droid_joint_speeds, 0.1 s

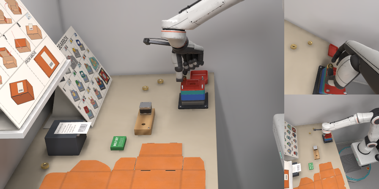R joints 17 14 109 -66 76 89, 507 -284 885, -2 -3 -100, -26 -96 4, 14, tips 25 42 154, 24 92 157, 9 62 105, -14 57 93, -31 55 84. Torso joints 405. Base. Camera 423 1434 1677, 13 -89 -44, -99 -11 -9

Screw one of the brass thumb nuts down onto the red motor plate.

[0.27, -0.53, 0.68, 0.11, -1.61, -0.70, 0.93, 0.000, 0.025, 0.000, 0.011, -0.033, 0.001, 0.000, 0.000, 0.000, 0.000, 0.000, 0.000, 0.000, 0.000, 0.000, 0.000, 0.000, 0.000, 0.00]
